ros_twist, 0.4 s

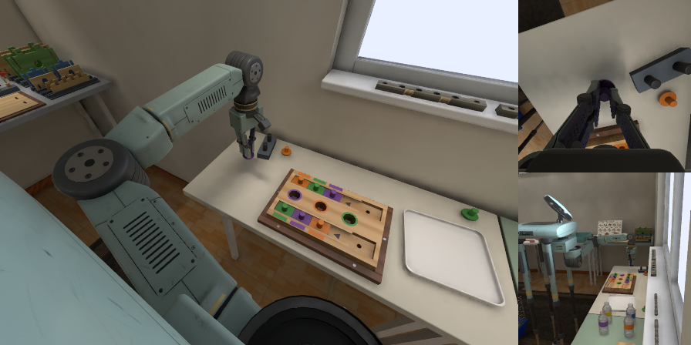R 634 347 83, 0 0 -100, 97 -23 0, 14. Base. Camera 223 43 514, 58 37 -73, 54 -84 0

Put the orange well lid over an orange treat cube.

twist: {linear: {x: -0.056, y: -0.218, z: 0.033}, angular: {x: 0.00, y: 0.00, z: 0.00}}
gripper: {position: 0.008}
cmd_vel: {linear: {x: 0.000, y: 0.000}, angular: {z: 0.000}}
